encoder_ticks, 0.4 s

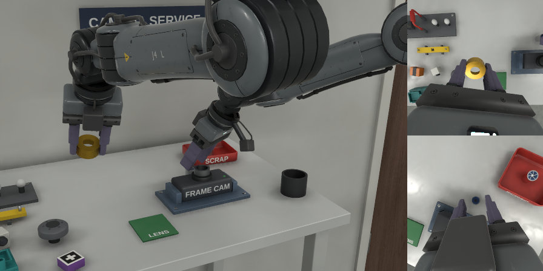R joints -2 -6 -23 71 1 -40 -10, 446 -4 851, 44 27 -86, 51 -86 -1, 46. L joints -28 -10 7 115 3 -60 152, 353 258 957, 44 2 -90, -20 -97 -11, 41. Torso joints 670. Base. Camera -474 452 1270, 84 -44 -33, -46 -89 2
2020,1985,1785,2857,2064,1590,1931,46,1730,1931,2123,3354,2085,1366,3776,41,670,0,0,2048

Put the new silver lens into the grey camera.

2059,1972,1784,2777,2065,1629,1929,46,1730,1931,2123,3354,2085,1366,3776,31,670,0,0,2048
